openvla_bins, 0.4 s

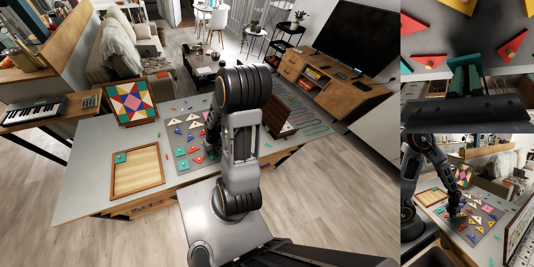R 72 102 754, 7 70 71, 91 -33 24, 12. Base. Camera 736, 0 -59 -81

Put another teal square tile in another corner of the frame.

63 137 98 128 133 136 0 128 128 128
